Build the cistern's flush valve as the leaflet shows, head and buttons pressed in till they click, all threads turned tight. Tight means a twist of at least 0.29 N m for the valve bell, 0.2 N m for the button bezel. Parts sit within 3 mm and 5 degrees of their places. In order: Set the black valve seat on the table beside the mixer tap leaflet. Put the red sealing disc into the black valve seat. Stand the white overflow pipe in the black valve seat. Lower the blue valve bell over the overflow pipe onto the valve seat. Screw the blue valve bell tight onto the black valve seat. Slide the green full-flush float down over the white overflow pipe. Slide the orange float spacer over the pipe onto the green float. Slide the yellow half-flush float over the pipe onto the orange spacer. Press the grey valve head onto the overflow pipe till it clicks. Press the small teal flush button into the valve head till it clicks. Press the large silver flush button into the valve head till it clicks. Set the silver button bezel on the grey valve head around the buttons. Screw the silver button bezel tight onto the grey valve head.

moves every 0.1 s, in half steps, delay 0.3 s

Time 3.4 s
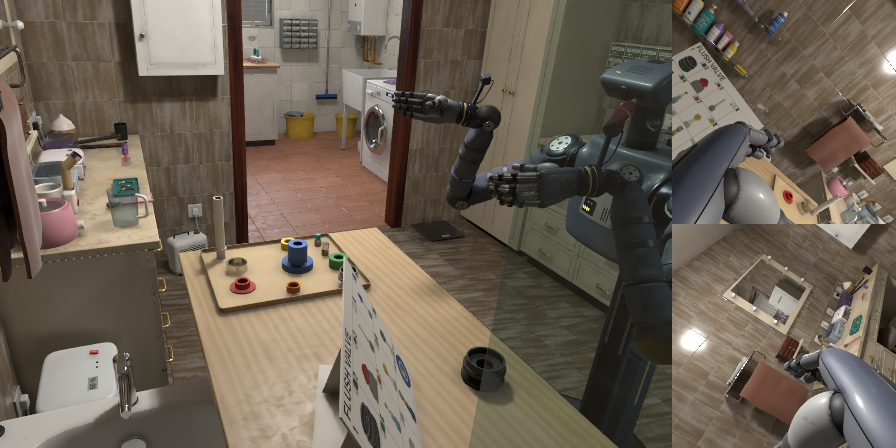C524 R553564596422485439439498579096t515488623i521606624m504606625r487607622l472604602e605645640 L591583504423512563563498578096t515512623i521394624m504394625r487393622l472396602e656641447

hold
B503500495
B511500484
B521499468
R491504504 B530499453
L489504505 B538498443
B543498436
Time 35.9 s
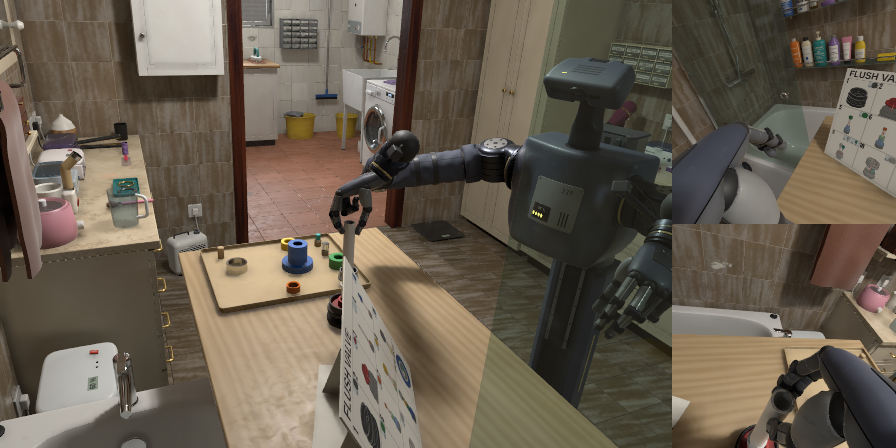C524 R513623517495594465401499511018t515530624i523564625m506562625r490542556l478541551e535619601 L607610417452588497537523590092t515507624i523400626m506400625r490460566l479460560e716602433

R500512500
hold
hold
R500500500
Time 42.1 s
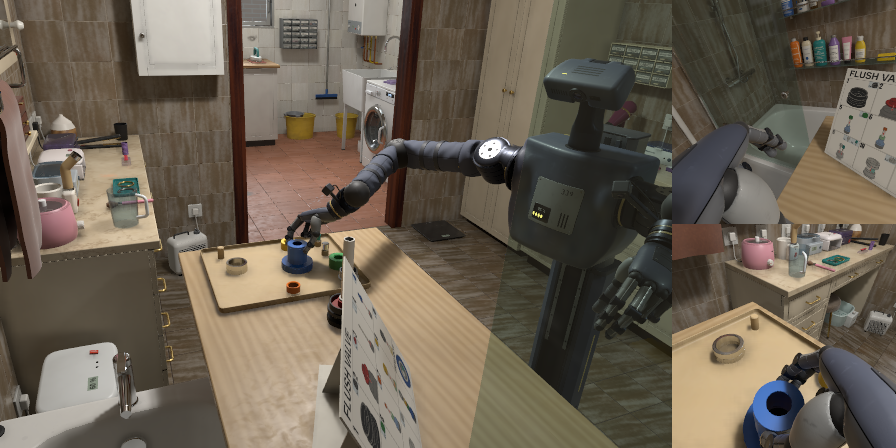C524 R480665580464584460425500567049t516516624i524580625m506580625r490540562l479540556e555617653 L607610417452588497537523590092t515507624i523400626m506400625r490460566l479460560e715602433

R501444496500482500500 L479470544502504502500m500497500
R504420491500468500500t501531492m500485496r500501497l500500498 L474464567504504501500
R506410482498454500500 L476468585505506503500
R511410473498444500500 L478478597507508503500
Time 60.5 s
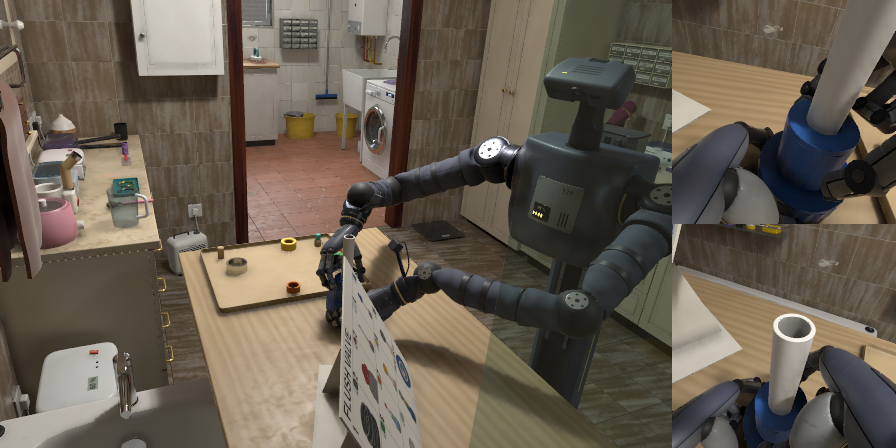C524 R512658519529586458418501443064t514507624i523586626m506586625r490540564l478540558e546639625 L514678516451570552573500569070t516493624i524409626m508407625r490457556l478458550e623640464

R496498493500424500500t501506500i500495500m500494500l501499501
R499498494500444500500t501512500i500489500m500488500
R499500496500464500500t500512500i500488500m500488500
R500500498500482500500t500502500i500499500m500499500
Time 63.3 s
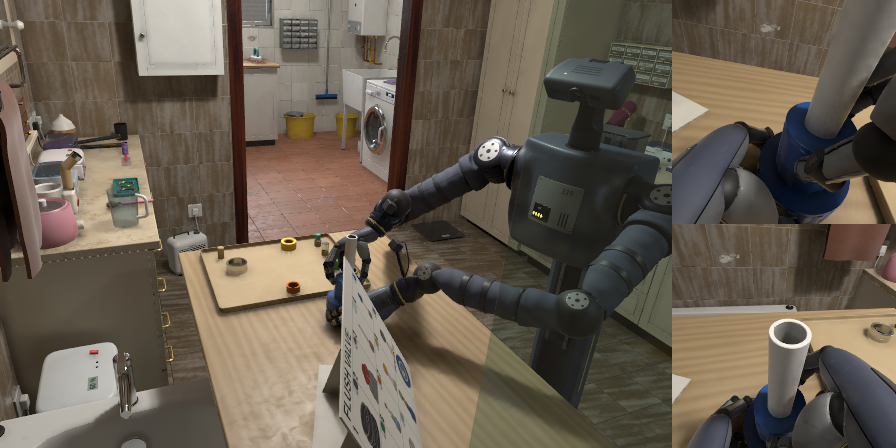C524 R513657519495585448400500509047t509517624i524578626m507580626r490543556l478542551e551652614 L514678516452570553574499567069t514492624i525409626m508407625r490457556l478458550e623640464

R498504498502496500500t514522496i498489498m499487497 L502502498t500501500i500499500m500499500
R498504498500494500500t503507500i499497500m500496500 Lt499502500i500498500m500497500
R499502496500494500500t496500499i501500500m501502500 Lt499503500i500497500m500496500
Rt495498499i500502500m501503500 Lt499504500i500496500m500495500r500500501
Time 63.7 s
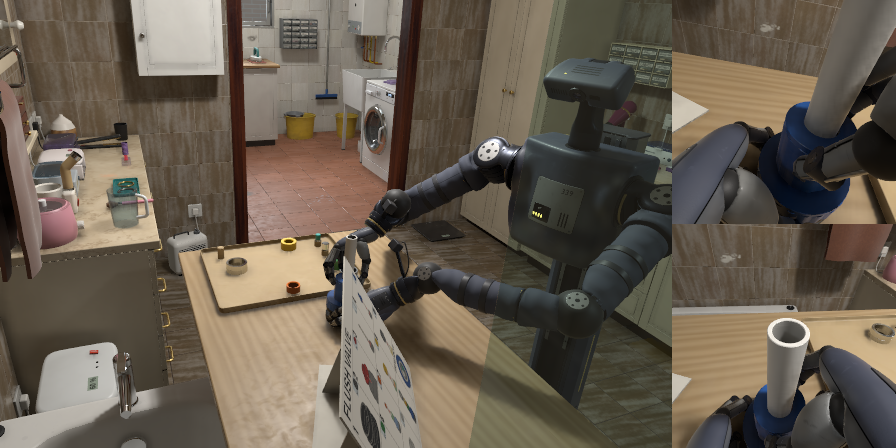C524 R513657519496585448400500507048t513516624i524579626m506579626r490543556l478542551e550651615 L514678516453570553574499567071t515493624i525407626m507407625r490457556l478458550e624640463

Rt497497500i500503500m500504500 Lt499518499i499489499m500489500r500501502l500501501
R500500500500500500500t499495500i500503500m500504500 Lt499524496r500502506l500502505
Rt502492500i500508499m500508499r500499502l500499501 Lt499521495m499494500r500501504l500502504
Rt504494500i500505499m500505499r500498506l501498505 Lt500505499r500501507l501501506
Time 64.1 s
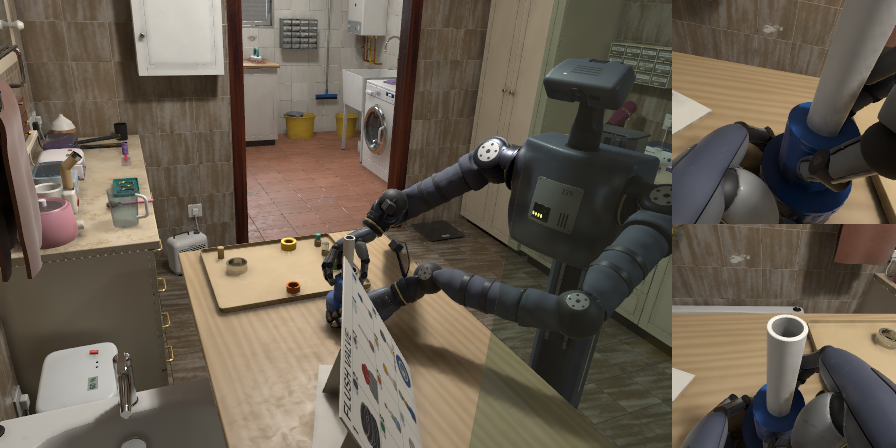C524 R513657518498585448400500503053t510514623i524582626m507582626r490543556l478542551e550651616 L514678515452571552573500569079t516496624i525403626m507402625r490457556l478458550e624640464

Ri499503500m500501500r500498504l500498504 Lt500496502r500501505
Rt503499500i499499500r500499506l501499506 Ll501500504
R500492500r500499505l501499504 L505496495r500500502
R502478500t501500501l501499504 L512488489r500500501
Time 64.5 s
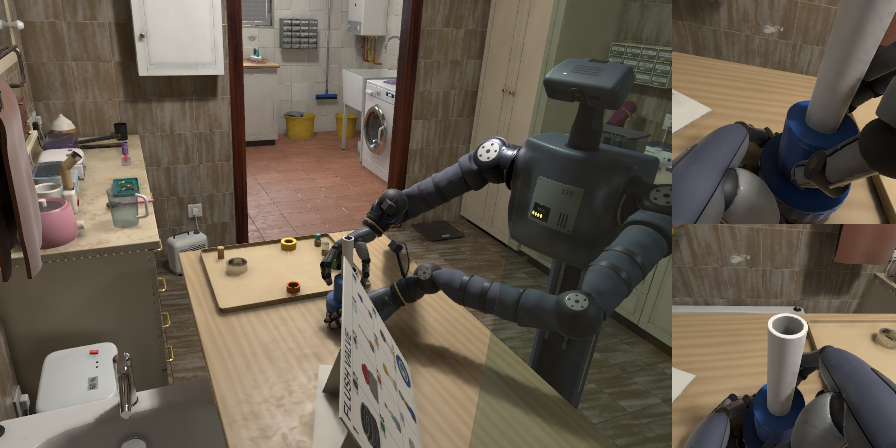C524 R513657519498585448400499503067t512507624i524588625m507589625r490541559l478540554e550651616 L514679515451571551573500569096t515518621i524395624m506394625r490459563l478461556e623641464

R502452500l500500502 L527476474
R500424500r500500501l500500501e475466479 L542462456i500499500e534478448
R500408498e469458472 L554454449500498500500e542472440
R502402498e468456464 L566452455498496498500e548476440
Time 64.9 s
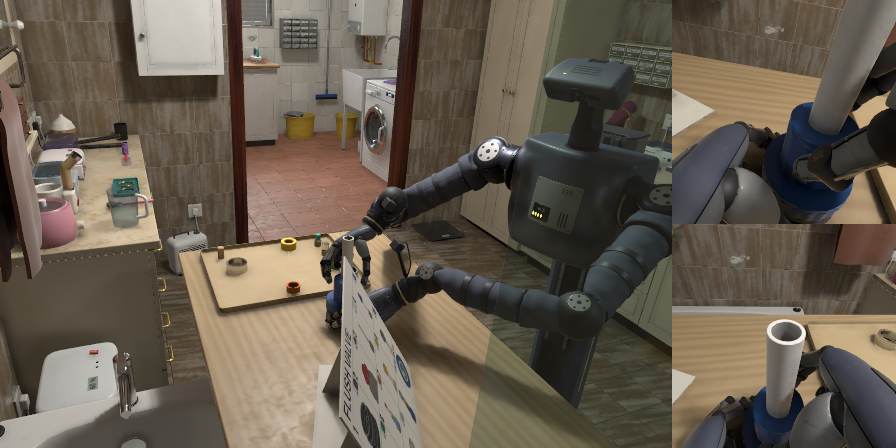C524 R513654519498585448400500503066t514506624i523587625m507587626r490540565l479539559e549649614 L516677514451571551573500569096t515513623i524395624m506394625r490460566l479461559e626640460

R502410500 L573454461495496497500e552480446
R500424502i500501500 L583452466495494497500e554476449
R500446508 L586450465493492497500e555472451
R502470520500504500500 L588450462491492496500e556470455
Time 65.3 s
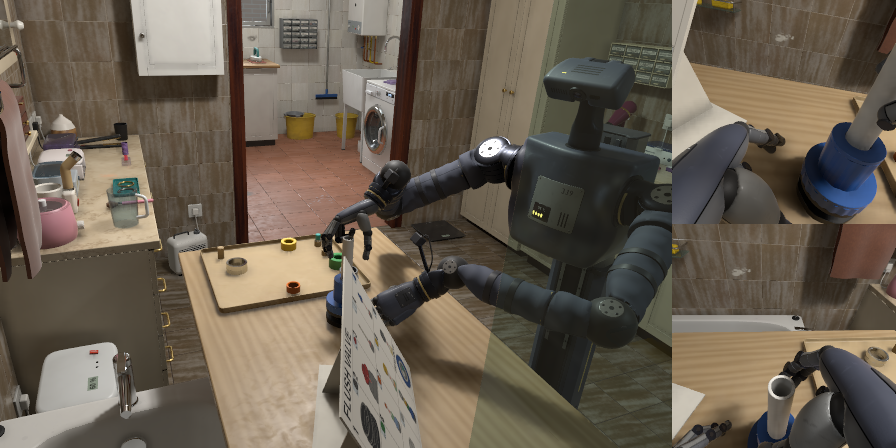C524 R513634518498585448400499503066t514506625i523587625m507587626r490540566l478539560e542640607 L529667503450572549571501571096t515513623i524394624m506394625r490460566l479461559e637635447

R505494540502510500500 L586452461491490496500e555468459
R506514564502516500500 L582450455491488496500e555464463
R508530582500522500500 L579452450490488494500e558462465
R510538592500530498500e521502587 L574450445489488494500e561460468
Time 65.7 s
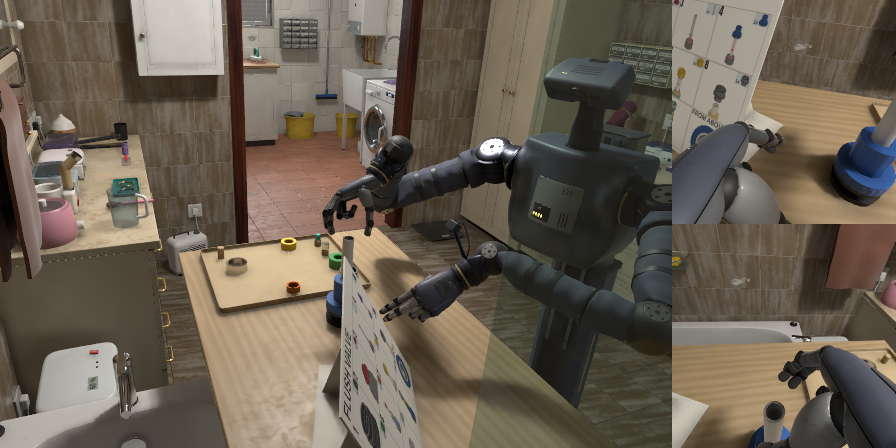C524 R513624522497585448400500505066t514506625i523588625m507587626r490540566l478539560e541636608 L548656495449575541566504575096t515513623i524395624m506394625r490460566l479461559e649628437

R511544596502536498500e524488593 L571450440489488494500e561458470
R511548596504538499500e527486588 L567450434489488494500e568456475
R508550592504540499500e529474588 L563452431489488496500e571458480
R508552592503542497500e530468581 L559452426489486496500
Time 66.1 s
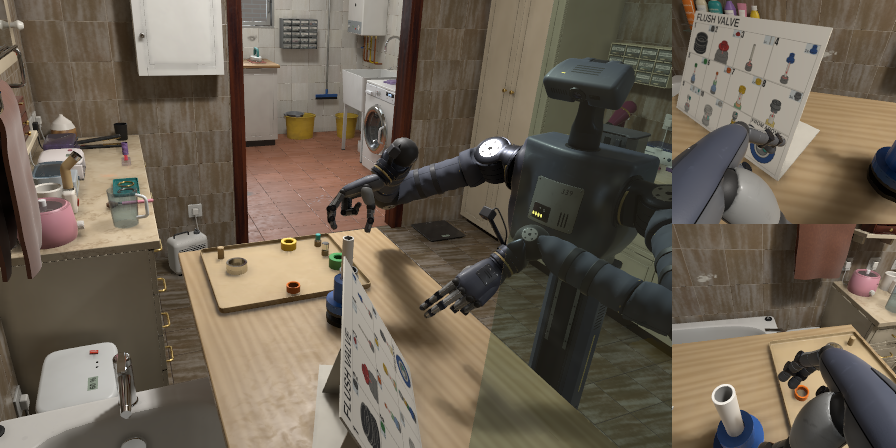C524 R514631540487586450403500525066t514506625i523588625m507587626r490540566l478539560e545637626 L565645482448580530559508581096t515513623i524395624m506394625r490460566l479461559e663620430

R506556591502540498500e538480572 L555452423489486494500
R505558589502538500500e541482565 L550454421490488494500
R502562585504536499500e536466562 L548454418491488496500
R500566582503534497500 L547456416489488496500
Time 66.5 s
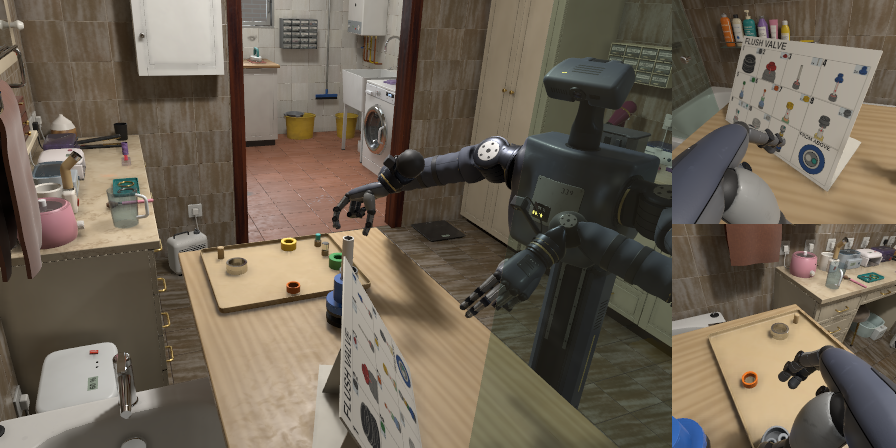C524 R516641559475586456413500550066t514506625i523588625m507587626r490540566l478539560e551632641 L578636468447583519552513585096t515513623i524395624m506394625r490460566l479461559e675613427

R495568569502526498500 L545456414489488496500
R491568553502518500500 L542458413491490496500
R489556533502512500500e513496512 L540460413493492495500
R491538514e509514502 L543460415493492497500
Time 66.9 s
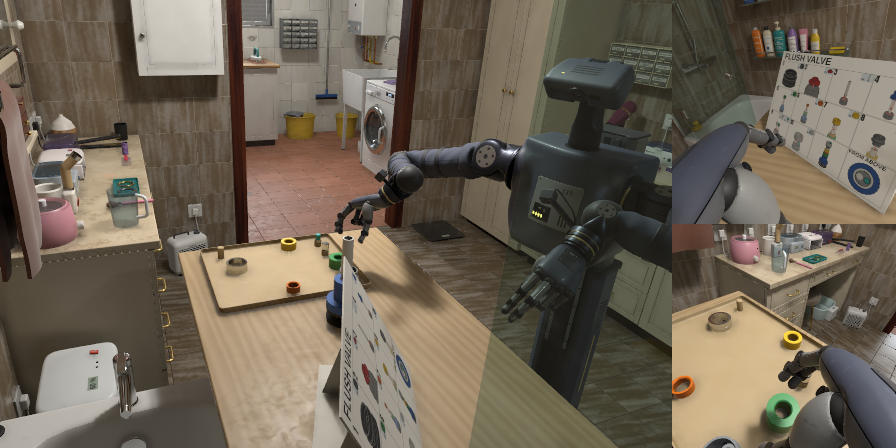C524 R516657581464587467432500574066t514506625i523588625m507587626r490540566l478539560e561622658 L590625447449586507543519588096t515513623i524395624m506394625r490460566l479461559e696605427

R495522503 L544462421494494499500
R498508500 L546466429496496499500
L537474445
L525484464500498500500
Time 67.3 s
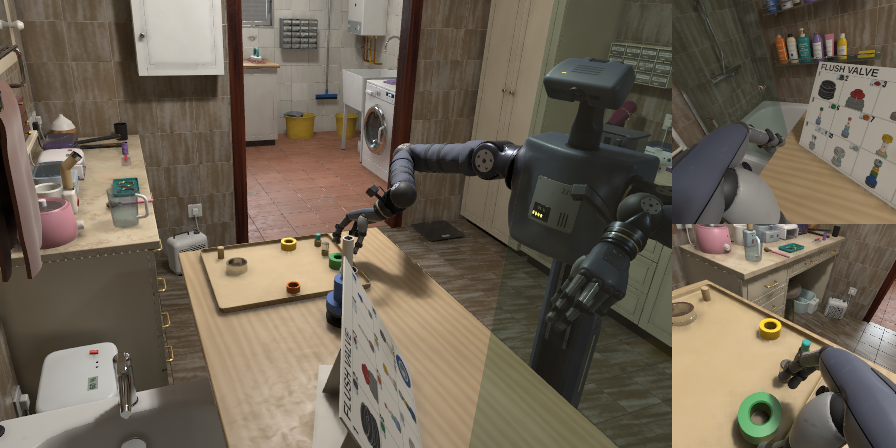C524 R514667587462588470438500578066t514506625i523588625m507587626r490540566l478539560e563622660 L598617430451587499538522590096t515513623i524395624m506394625r490460566l479461559e706603429

L513492483
hold
L500500500
hold
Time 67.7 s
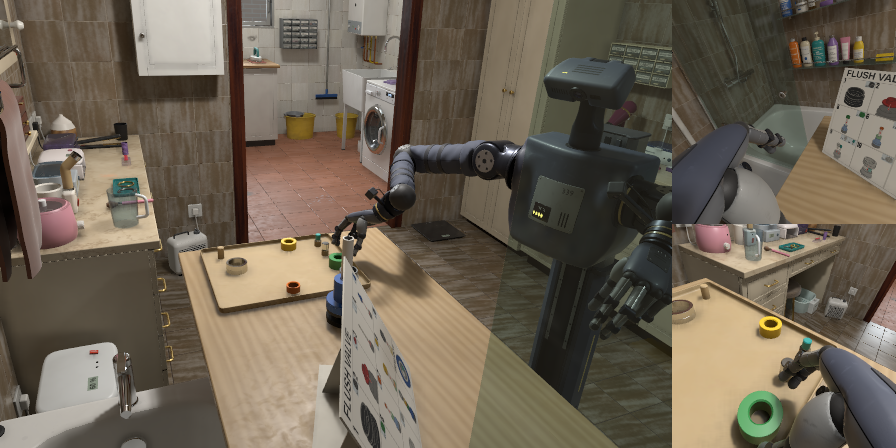C524 R513668587462588470438500578066t514506625i523588625m507587626r490540566l478539560e563623660 L607611417452588497537523590096t515513623i524395624m506394625r490460566l479461559e716602433

hold
R500502498
R497508497
R492516493
R490524492
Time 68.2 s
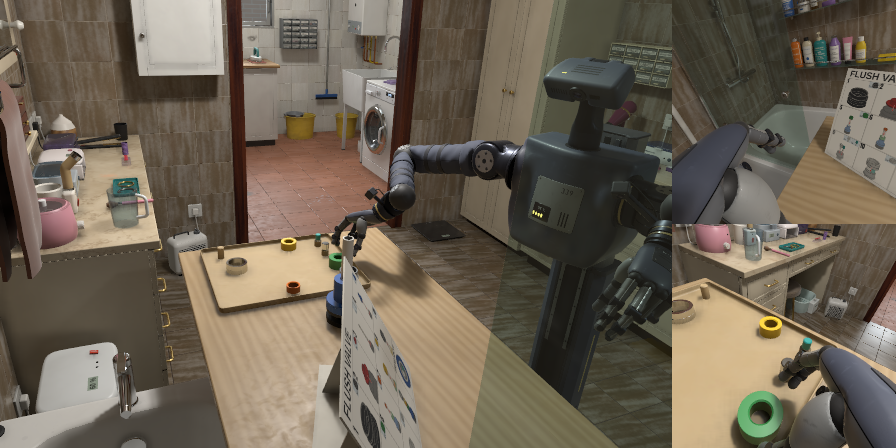C524 R513668587462588470438500578066t514506625i523588625m507587626r490540566l478539560e563623659 L607611417452588497537523590096t515513623i524395624m506394625r490460566l479461559e716602433

R490528490
R488528490t501499499i500498500m499499499
R490524492t501507499i500490500m499491499
R492516493t500511500i500487500m500488500
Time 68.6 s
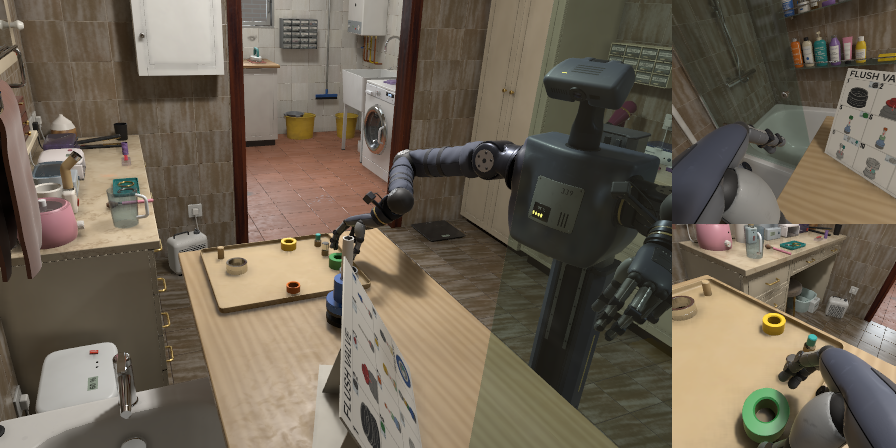C524 R512672585462588470438500578066t514506625i523588625m507587626r490540566l478539560e563629657 L607611417452588497537523590096t515513623i524395624m506394625r490460566l479461559e716602433

R495508497t500512500i500488500m500488500
Rt500503500i500499500m501500500
Rt501510499i500498500m500499499r500500499l501500498
Rt501518498i499494499m500495498r500500497
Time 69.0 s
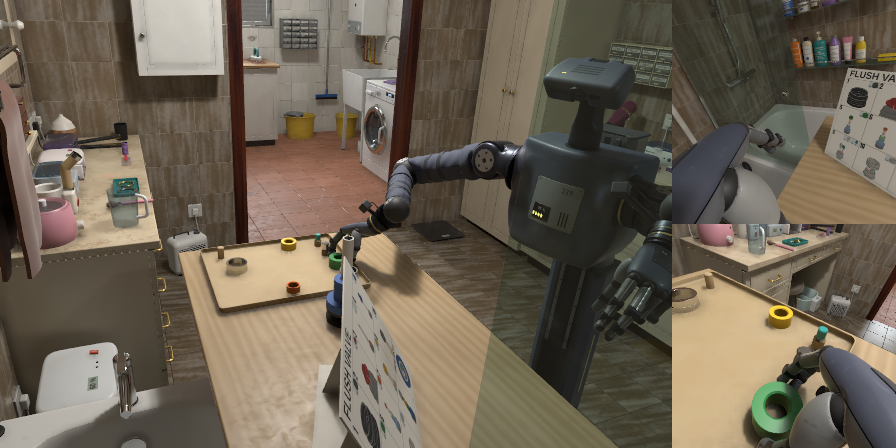C524 R510676583462588470438500578053t515512624i523580625m506580625r490540566l478539560e563633656 L607611417452588497537523590096t515513623i524395624m506394625r490460566l479461559e716602433

R500502500t501520497i499491499m499492498l501500497
Rt501521497i499488498m499490498r500500497
Rm500489498r500500497l501501497
R500494500m500490498
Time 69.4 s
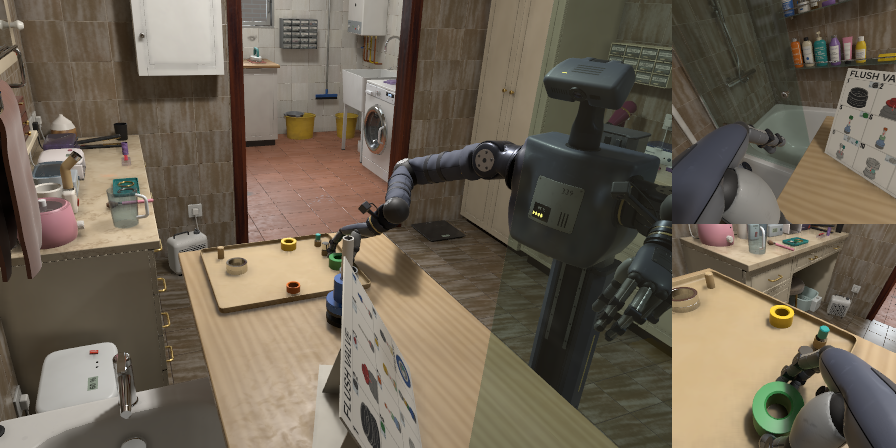C524 R509677583462588470438500578049t515514624i524579625m507579625r490540564l479539558e564633655 L607611417452588497537523590096t515513623i524395624m506394625r490460566l479461559e716602433

R500484500r500500497l500500498
R500460498500496500500t501521496r500501497l500500498
R500434492500490500500
R500416482500486500500
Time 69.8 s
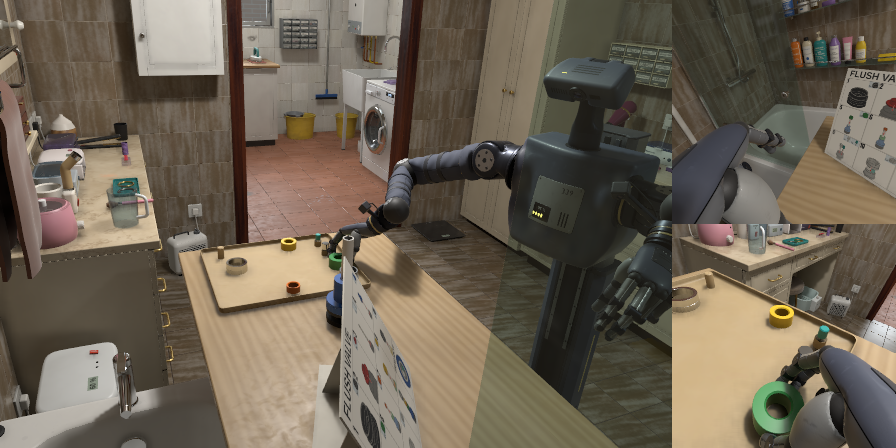C524 R510676583462588470438500578048t515514624i524578625m506578625r490540561l479540555e563633655 L607611417452588497537523590096t515513623i524395624m506394625r490460566l479461559e716602433

R500406473500482500500r500501498l500501498e481470496
R500406461498476500500
R500410451500472500500
R501416440500470500500t502521496r500501499l500501499
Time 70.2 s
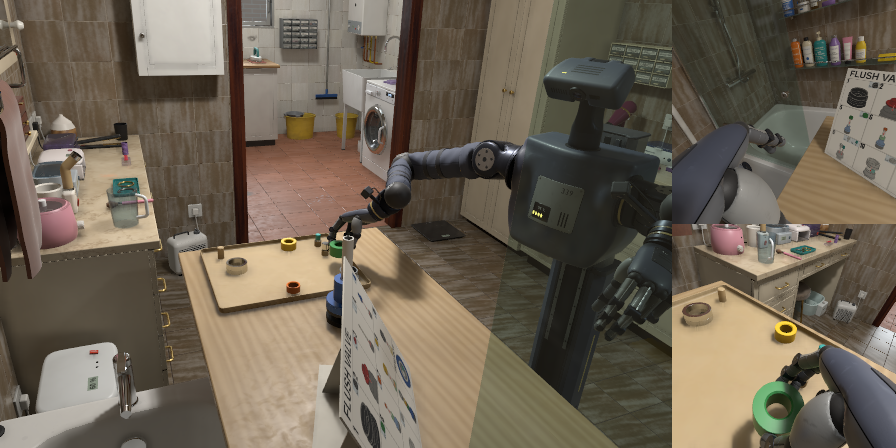C524 R510663581464588468433500574048t515514624i524578625m506578625r490541558l479540553e561628656 L607611417452588497537523590096t515513623i524395624m506394625r490460566l479461559e716602433

R500420434500470500500
R501426428500470500500
R501432422498468500500e456502428
R502436418498468500500e457480434
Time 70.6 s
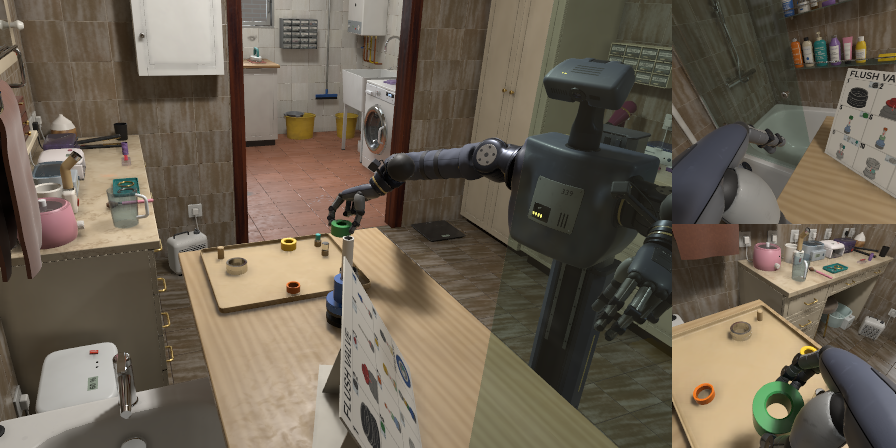C524 R510641569473588460417500556048t515514624i524578625m506578625r490542556l478541551e553629646 L607611417452588497537523590096t515513623i524395624m506394625r490460566l479461559e716602433

R502440416500470500500e457466436
R501448412500472500500e461468433
R502454407498474500500e467480423
R502464407498478500500
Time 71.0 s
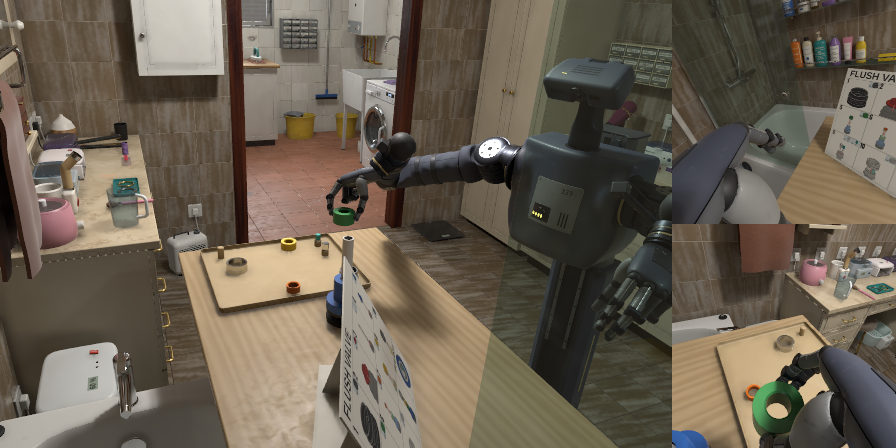C524 R511626551483588455406500535048t516514624i524578625m506578625r490542556l478541551e543626630 L607610417452588497537523590096t515513623i524395624m506394625r490460566l479461559e716602433

R503478411498482500500
R504494425498486500500
R502510444498492502500
R501518465498496502500
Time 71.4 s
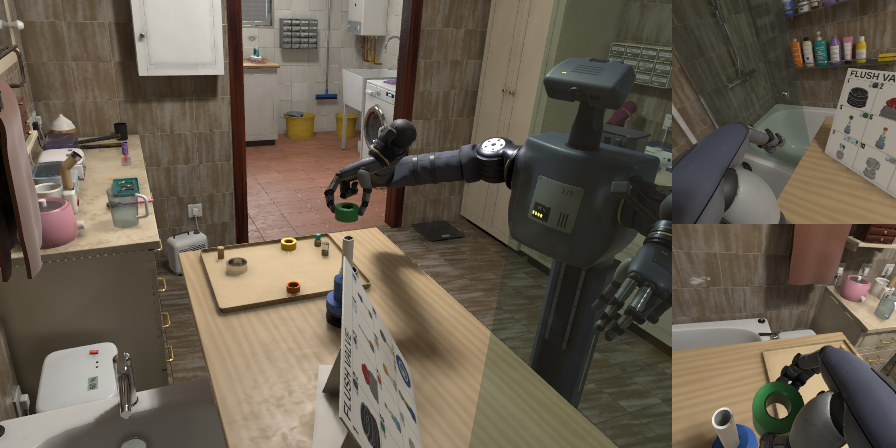C524 R512617530492588453401500517048t516514624i524578625m506578625r490542556l478541551e536623612 L607611417452588497536523590096t515513623i524395624m506394625r490460566l479461559e716602433

R500520482
R501514494
hold
hold
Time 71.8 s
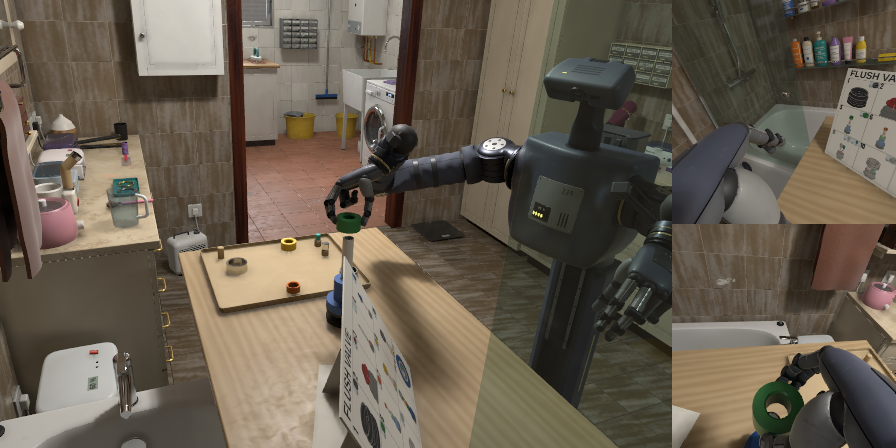C524 R512619519494588452401500511048t516514624i524578625m506578625r490542556l478541551e536624605 L607611417452588497537523590096t515513623i524395624m506394625r490460566l479461559e716602433

R500502500
R500506500
R500510500502500498500
R500516502
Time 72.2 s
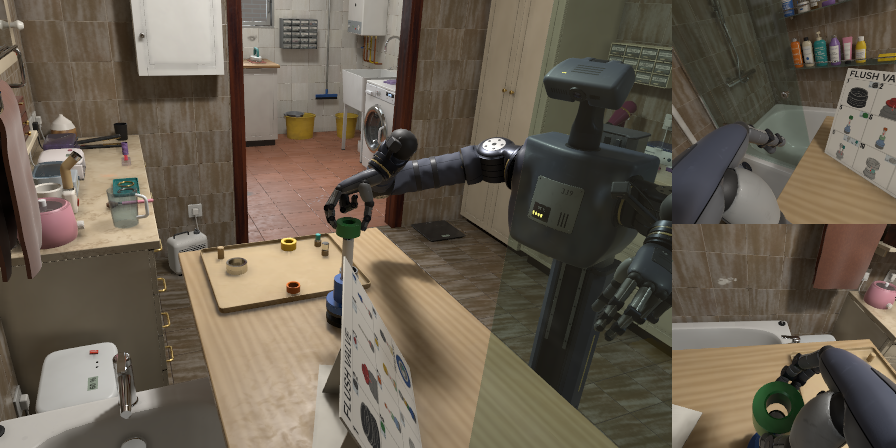C524 R512621518494587452401500511048t516514624i524578625m506578625r490542556l478541551e536625605 L607611417452588497537523590096t515513623i524395624m506394625r490460566l479461559e716602433

R502518502502500500500
R500514500
R500510500
R500506500
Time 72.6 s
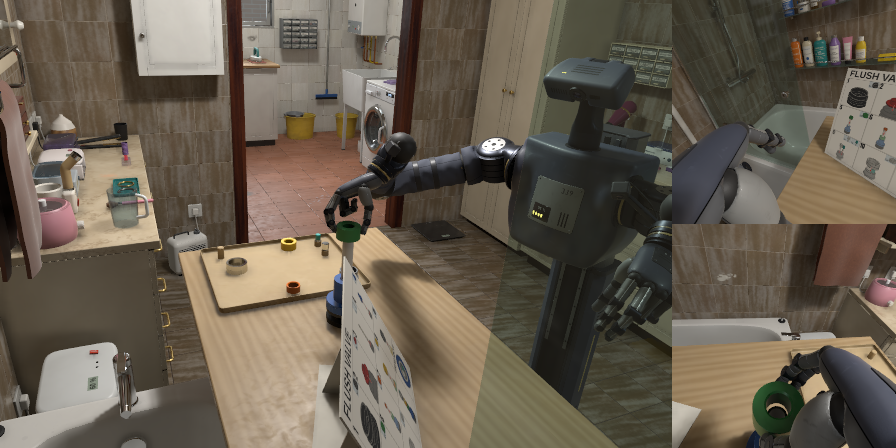C524 R512624519495588453401500511048t516514624i524578625m506578625r490542556l478541551e537626606 L607611417452588497537523590096t515513623i524395624m506394625r490460566l479461559e716602433

hold
hold
R500510500
R500526500
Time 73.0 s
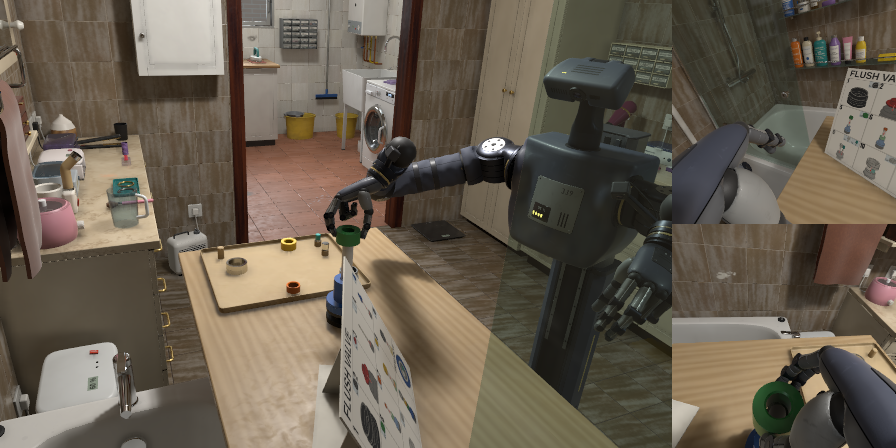C524 R512625518495588453401500511048t516514624i524578625m506578625r490542556l478541551e537627606 L607611417452588497537523590096t515513623i524395624m506394625r490460566l479461559e716602433

R500546502
R500560502e511522522
R500566500e511522524
R500564500
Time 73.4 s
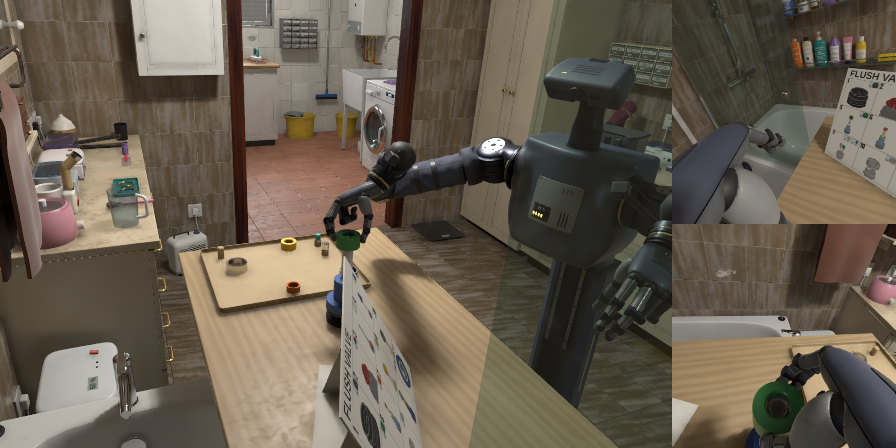C524 R512629518495588453401500511048t516514624i524578625m506578625r490542556l478541551e538629607 L607611417452588497537523590096t515513623i524395624m506394625r490460566l479461559e716602433

R500558502
R500548500
R500532500
R500518500t501516498i499491499m500493499
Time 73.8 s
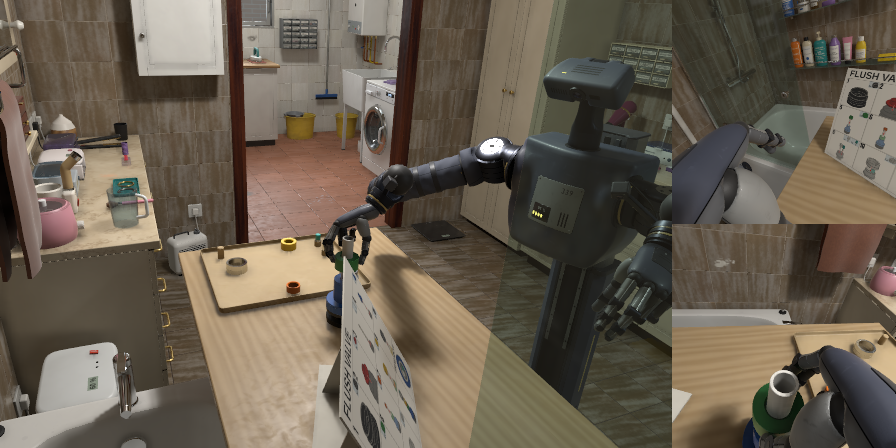C524 R512644518495588453401500511048t516514624i524578625m506578625r490542556l478541551e540634612 L607611417452588497537523590096t515513623i524395624m506394625r490460566l479461559e716602433

Rt500505500i500497500m500498500
R502502500t500499500i500501500m500501500
Rt500498500i500502500m500502500
R500504500t500497500i500503500m500503500
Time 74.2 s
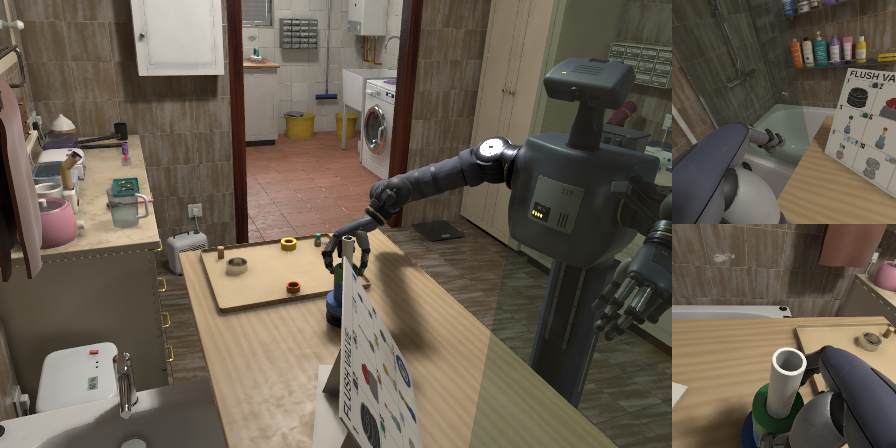C524 R512650518495588453401500511049t516514624i524578625m506578625r490542556l478541551e542637614 L607611417452588497537523590096t515513623i524395624m506394625r490460566l479461559e716602433

R500502500t500496500i500504500m500504500
Rt500495500i500505500m500505500r500500503l500500503
Rt500497500m500504500r500499504l500499503
Rr500500505l501498506
R500492500r500500504l500499503
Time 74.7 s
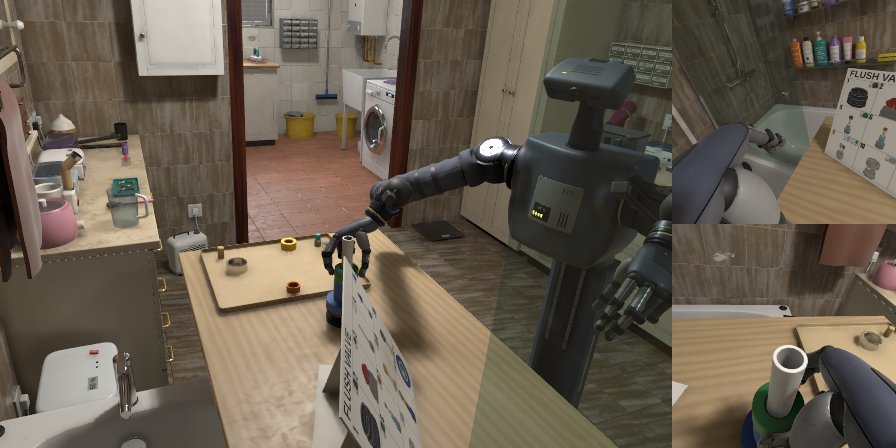C524 R512650518495588453401500511057t516510624i524582625m506582625r490542556l478541551e542638614 L607611417452588497537523590096t515513623i524395624m506394625r490460566l479461559e716602433

R500480500m500501500r500500504
R500460500r500500502l500500502
R500432500r500500502
R500414500
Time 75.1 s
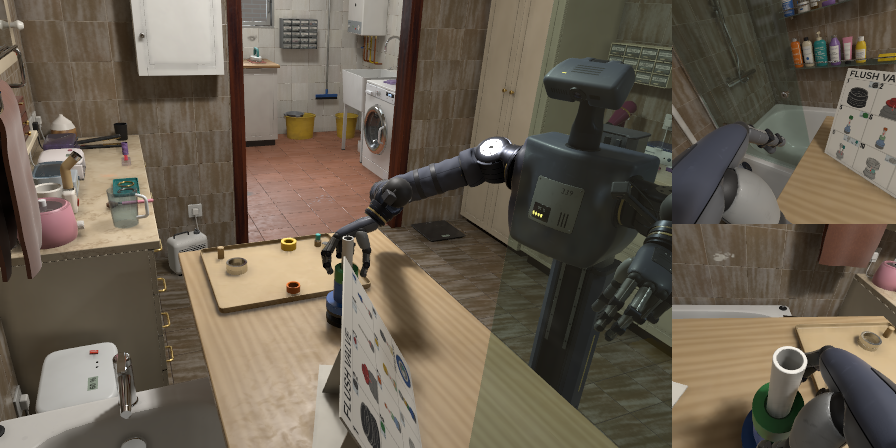C524 R512649518495588453401500511063t515507624i524585625m506585625r490542562l478540556e542637613 L607611417452588497537523590096t515513623i524395624m506394625r490460566l479461559e716602433

R500410500r500499501l501500502e480456474
R498418502t500505500i500495500m500495500r500498502l501499502e483458477
R495432507e487464487
R489454517i500495500m500495500
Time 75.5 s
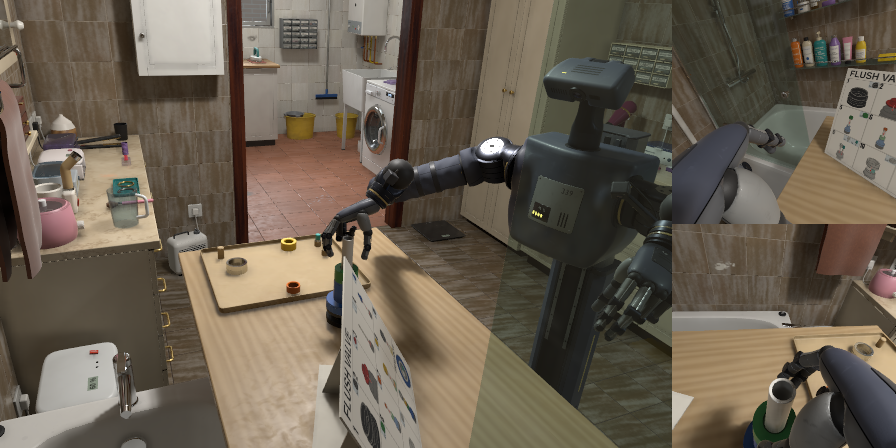C524 R512636518495588453401500511063t515507624i524585625m506586625r490542564l478540558e539632610 L607611417452588497537523590096t515513623i524395624m506394625r490460566l479461559e716602433

R478476529502502500500t499504500i500497500m500496500
R467500544t500505500i499497500m500498500l500500499
R457522558502502500500t500502500i500499500l500501500
R451542566502504500500t500505500i499497500m500497500l500500499
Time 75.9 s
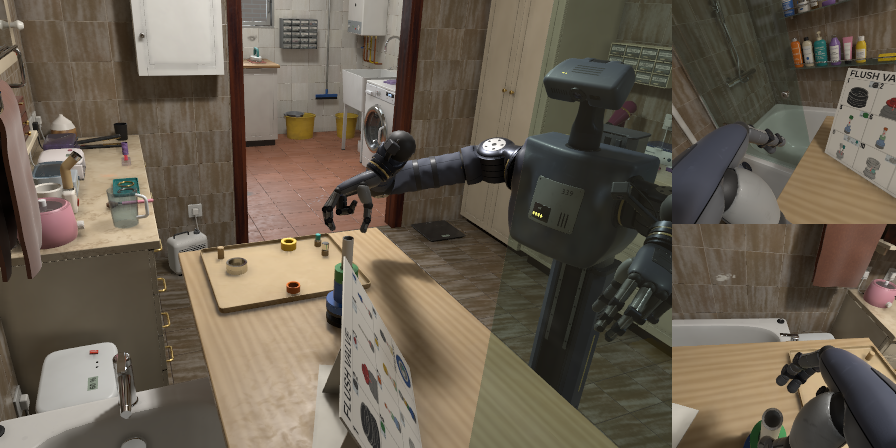C524 R510621521495588453401500511053t516512624i524580625m506581625r490540566l479539560e536624608 L607611417452588497537523590096t515513623i524395624m506394625r490460566l479461559e716602433

R449554566502504500500t499500500i500501500m500499500l500500501
R450564562502504502500t500499500i500501500l500500501
R451570558502504502500t500498500m500501500l500500501
R454576551504504499500m500501500l500500499e524502552
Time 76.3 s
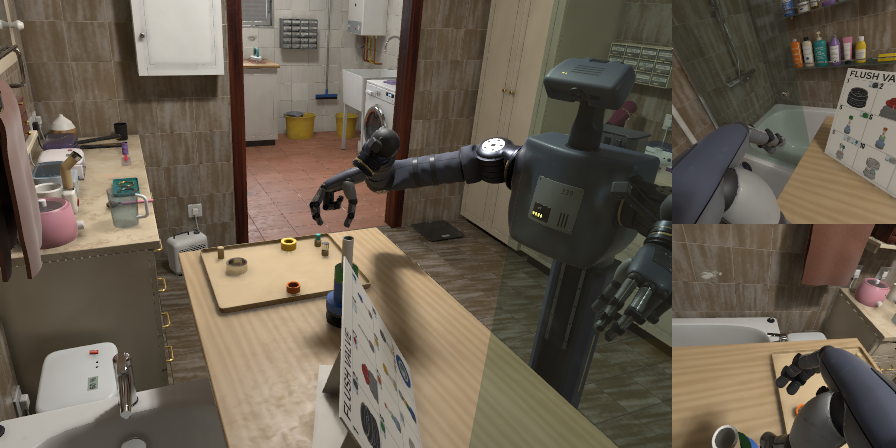C524 R501627534494589455401501514046t515516625i524577625m506578625r490540566l479539559e540626623 L607611417452588497537523590096t515513623i524395624m506394625r490460566l479461559e716602433

R455580547504506499500l500500499
R457584538
R461588529502504500500
R469588517
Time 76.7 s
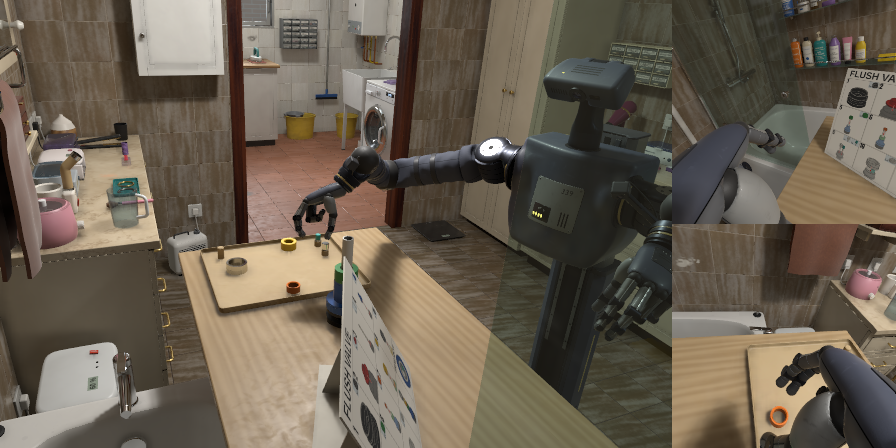C524 R491641545493590457401500516048t515515625i524579625m506578625r490540566l479539560e545628633 L607611417452588497537523590096t515513623i524395624m506394625r490460566l479461559e716602433

R476582503502502502500
R485566495
R492544492500502500500
R497522495
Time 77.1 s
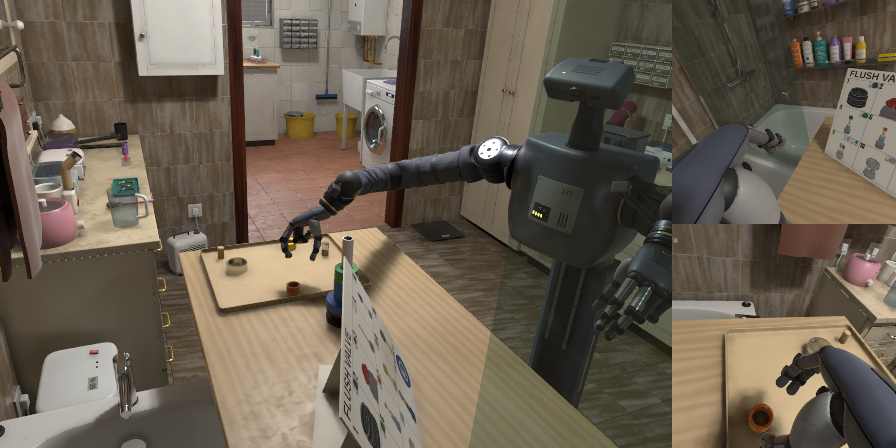C524 R482663552493591459402501519049t515515625i524579625m506579625r490540566l478539559e549633637 L607611417452588497537523590096t515513623i524395624m506394625r490460566l479461559e716602433

R500508498
hold
hold
hold
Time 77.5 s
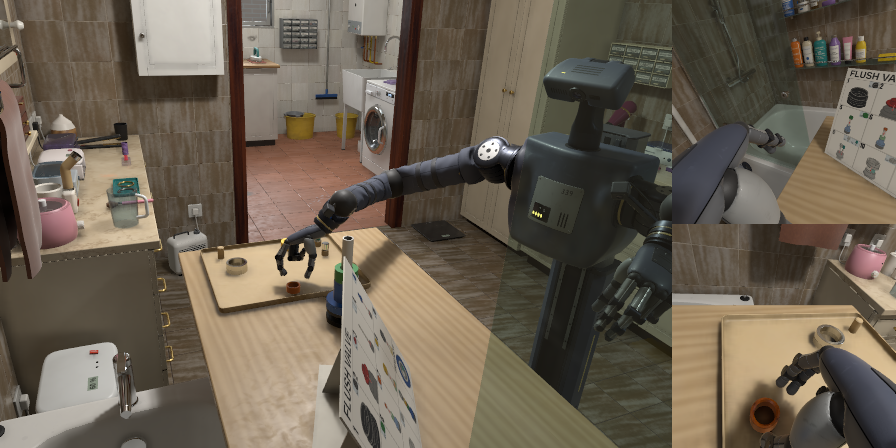C524 R480671551492591459402501520049t515515625i524579625m506579625r490540566l478539559e549636635 L607611417452588497537523590096t515513623i524395624m506394625r490460566l479461559e716602433

R499506496
R498514492
R497524488
R497530486t500505500i500496500m500496500
R497526488t500512500i500488500m500488500
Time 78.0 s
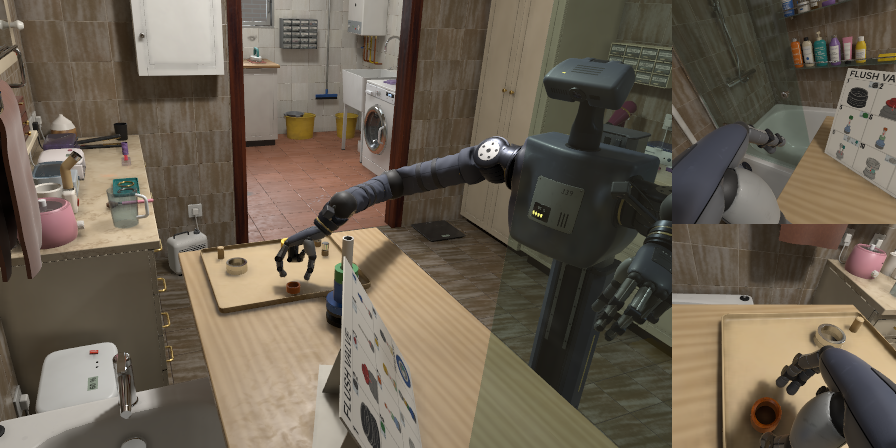C524 R480672550492591459402500520049t515515625i524579625m506579625r490540566l478539559e549636635 L607611417452588497537523590096t515513623i524395624m506394625r490460566l479461559e716602433

R498518492500500502500t500512500i500488500m500488500
R499510496t500511500i500488500m500489500
Rt500503499i500500499m500500499
Rt501511497i499498499m500498498r500500498l500500498
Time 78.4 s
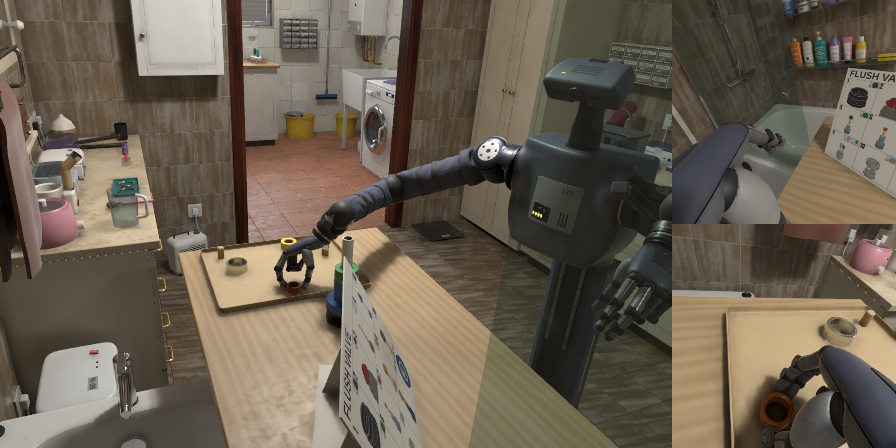C524 R479678547492591459402500520034t515522625i524572626m506571625r490540566l478539559e549639632 L607611417452588497537523590096t515513623i524395624m506394625r490460566l479461559e716602433

Rt501517495i498495498m500495497r500500497l501500497
hold
Rt501516496i499491498m500491498r500500497l501501497
R500502500r500500497
